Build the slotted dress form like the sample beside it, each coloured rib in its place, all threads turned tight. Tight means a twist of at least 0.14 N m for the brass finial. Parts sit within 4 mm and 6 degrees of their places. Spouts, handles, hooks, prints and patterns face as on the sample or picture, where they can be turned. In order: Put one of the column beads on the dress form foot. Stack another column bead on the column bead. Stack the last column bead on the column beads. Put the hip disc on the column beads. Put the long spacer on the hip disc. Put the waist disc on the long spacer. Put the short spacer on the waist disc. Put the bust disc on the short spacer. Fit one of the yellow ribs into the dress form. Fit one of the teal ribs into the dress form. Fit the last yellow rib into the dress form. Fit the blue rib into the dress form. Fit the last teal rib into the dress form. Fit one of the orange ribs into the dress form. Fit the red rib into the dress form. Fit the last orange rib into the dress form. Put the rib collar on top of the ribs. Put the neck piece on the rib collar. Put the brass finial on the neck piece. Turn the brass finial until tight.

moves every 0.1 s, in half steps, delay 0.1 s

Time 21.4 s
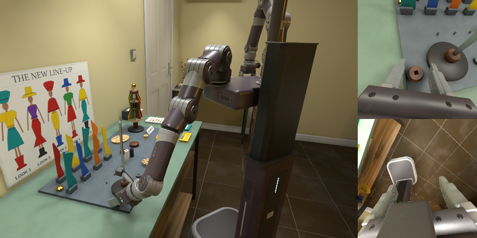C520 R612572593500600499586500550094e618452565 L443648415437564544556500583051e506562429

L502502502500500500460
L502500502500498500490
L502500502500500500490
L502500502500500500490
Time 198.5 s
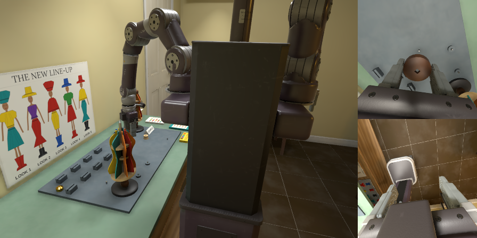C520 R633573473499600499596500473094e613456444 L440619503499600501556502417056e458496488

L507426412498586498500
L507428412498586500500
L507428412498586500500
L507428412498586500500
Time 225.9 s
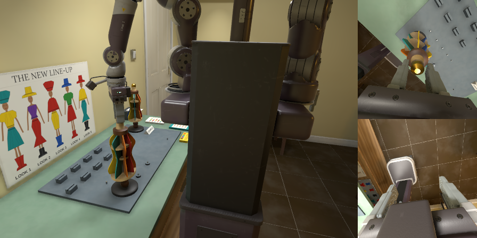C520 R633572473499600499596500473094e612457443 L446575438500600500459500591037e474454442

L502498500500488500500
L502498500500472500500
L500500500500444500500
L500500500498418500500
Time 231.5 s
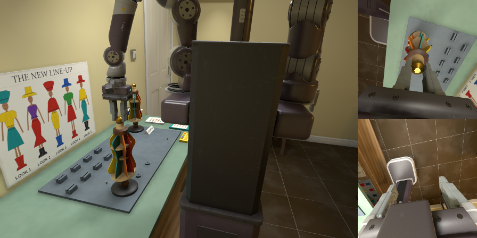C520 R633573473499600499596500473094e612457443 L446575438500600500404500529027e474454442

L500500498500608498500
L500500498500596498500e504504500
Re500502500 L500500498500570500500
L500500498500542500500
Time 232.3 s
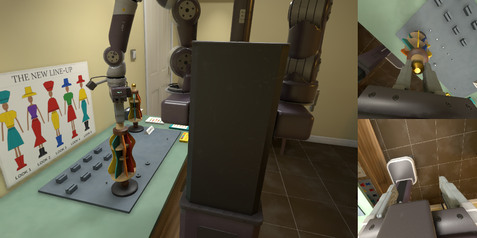C520 R633573473499600499596500473094e612457443 L446575438500600500461500592027e474455442

L500496500500500500510
hold
hold
hold
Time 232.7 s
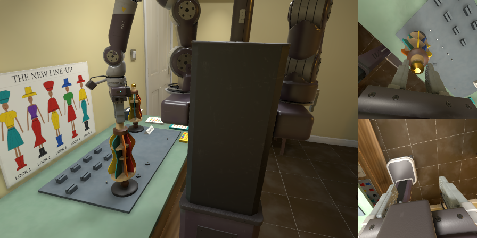C520 R633572473499600499596500473094e612457443 L446575438500600500462500592037e474454442

L502500500500496500500
L502500500500486500500
L500498500500472500500
L500498500500444500500
L500498500500418500500
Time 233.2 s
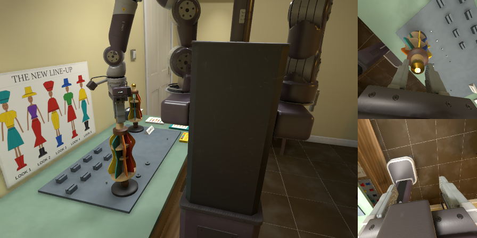C520 R633573473499600499596500473094e612457443 L446575438500600500452500588037e474454442

L502500500498400500500
L502500498498390500500
L502500500500384500500
L500498500500382500500
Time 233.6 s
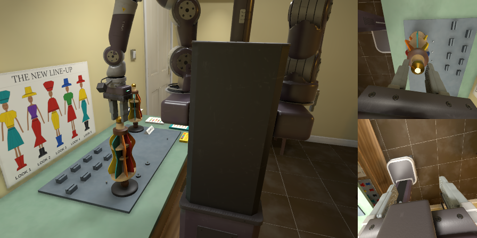C520 R633573473499600499596500473094e612457443 L447575438500600500407500536037e474454442

L500498500498382500500
L500498500498382500500
L502500500500382500500
L502500500500384500500
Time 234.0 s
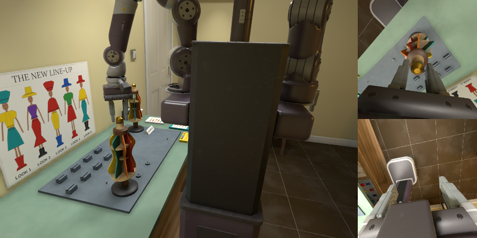C520 R633573473499600499596500473094e612457443 L446575437500600500412500452037e474454442

L502500500500384500500
L502498500498382500500
L502498500498382498500
L500498502500382500500
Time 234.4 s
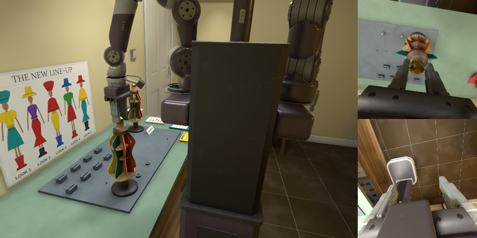C520 R633573473499600499596500473094e612457443 L447575437500600500480500402037e474454442

L500500502500382500500
L502500500500384500500
L502498500500384500500
L500498500498382500500
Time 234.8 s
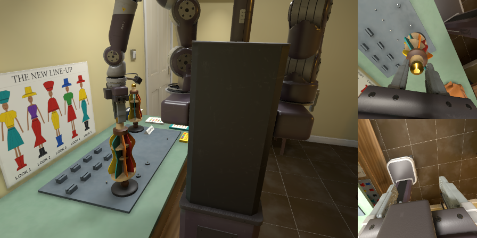C520 R633573473499600499596500473094e612457443 L447575438500600500561500421037e474454442

L500500500498382500500
L500500502500382500500
L500498502500382500500
L500498500498384500500
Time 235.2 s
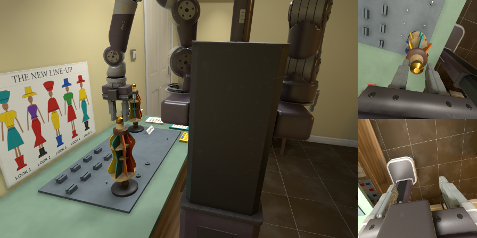C520 R633573473499600499596500473094e612457443 L447575438500600500600500496037e474454442

L502500500498394500500
L502500500500406500500
L500498500500432500500
L500498500500458500463
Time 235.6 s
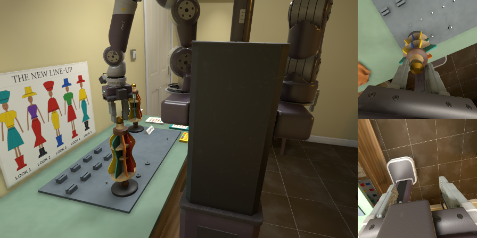C520 R633573473499600499596500473094e612457443 L447575438501600500573499568037e474454442

L500498500498480500500
L502500500
hold
L502500500500502502500
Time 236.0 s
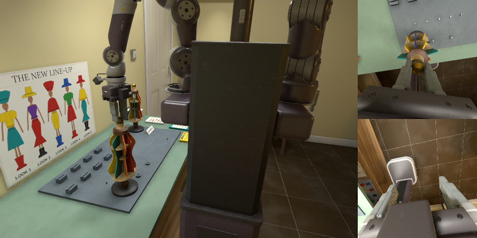C520 R633572473499600499596500473094e612457443 L446575438501600500558500581027e474454442

L502500500500514500500
L502500500500530500500
L502500500500556500500
L502500500502580500500
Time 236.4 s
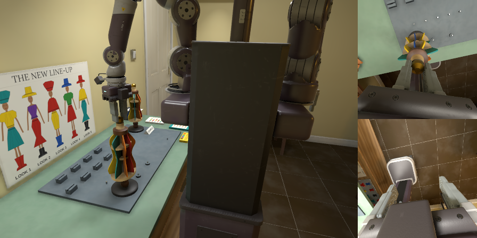C520 R633573473499600499596500473094e612457443 L446575438500600500567500575027e474454442

L502500500502600500500
L502500502502612500500
L502500502500616500500
L504500500502618500500
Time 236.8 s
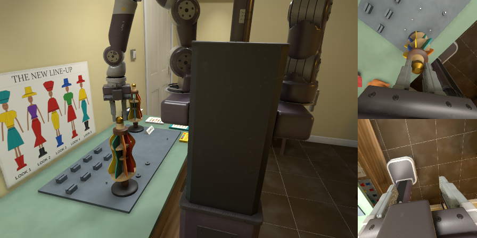C520 R633573473499600499596500473094e612457443 L446575438500600500599500514027e474454442

L504500500502618500500
L502500500500618500500
L502500500500618500500
L504500500502618500500
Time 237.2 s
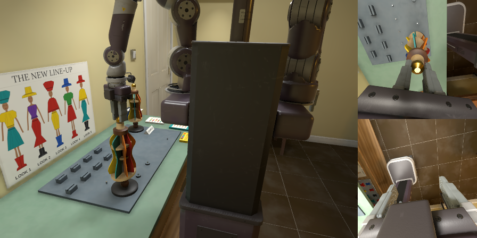C520 R633572473499600499596500473094e612457443 L446575438500600500575500434027e474454442

L504500500502616500500
L502500500502616500500
L502500500500618500500
L502500500500618500500
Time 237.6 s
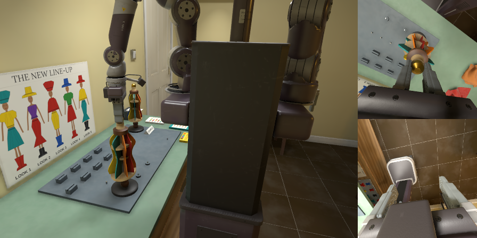C520 R633572473499600499596500473094e612457443 L446575438500600500498500400027e474454442

L502500500500618498500
L502500498502618498500
L504500498502618500500
L502500500502616500500
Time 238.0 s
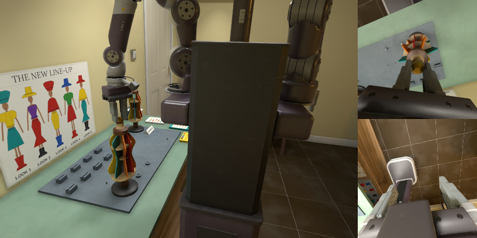C520 R633573473499600499596500473094e612457443 L446575438500600500422500437027e474454442

L502500500500616500500
L502500498500618500500
L502500498500618500500
L502500500502616500500
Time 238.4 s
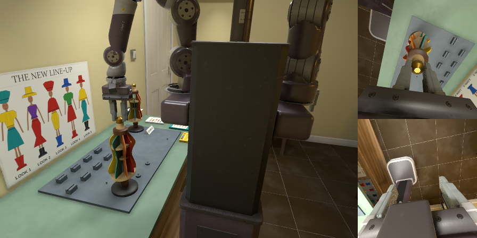C520 R633573473499600499596500473094e612457443 L446575438500600500402500519027e474454442

L502500500502608500500
L502500500500594500500
L502500500500568500500
L502500500502542500500
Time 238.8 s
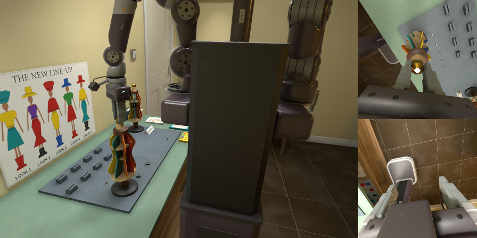C520 R633572473499600499596500473094e612457443 L446575438500600500444500583027e474454442

L502500500500520500500
L502500500500508500500
hold
hold
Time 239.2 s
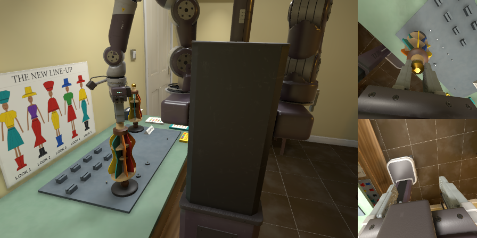C520 R633573473499600499596500473094e612457443 L446575438500600500462500592027e474454442

L502498500
L502498500500498500510
hold
L500498500500500500500
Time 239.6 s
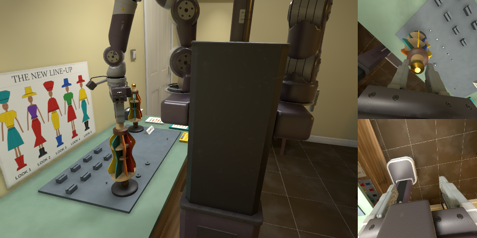C520 R633572473499600499596500473094e612457443 L447575438500600500461500592037e474454442

L500498500
L500498500500498500500
L500498500500488500500
L500498500500472500500
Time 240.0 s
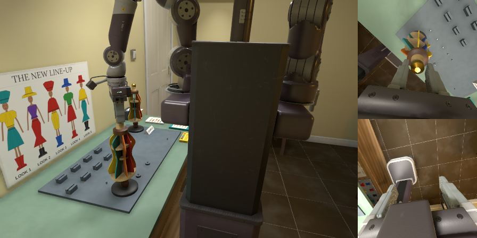C520 R633573473499600499596500473094e612457443 L447575438500600500460500592037e474454442

L500498500500444500500
L502500500500418500500e506502500
L502500500498400500500
L502498500498388500500
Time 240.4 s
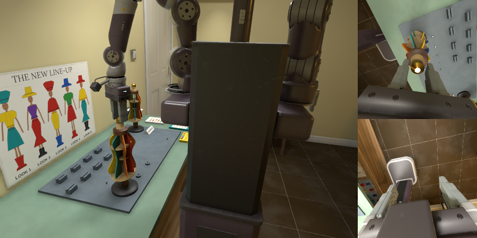C520 R633573473499600499596500473094e612457442 L447575438500600500423500563037e474454442

L500498500498384500500
L500500498500382500500
L500500500500382500500
L502498500498382500500
